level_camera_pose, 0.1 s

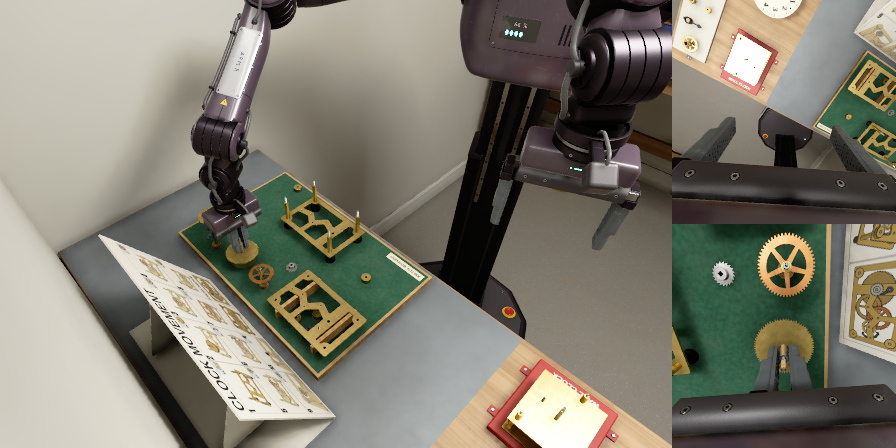R -224 738 664, 0 100 0, -73 0 -68, 11. L 257 404 391, 0 100 0, -92 0 38, 110. Base. Camera 811, -1 71 70, 100 2 0
R444684416500600500427500432011 L564601348500600500408500538110 B500500500

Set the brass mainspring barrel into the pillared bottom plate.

R444685416500600500427500432000
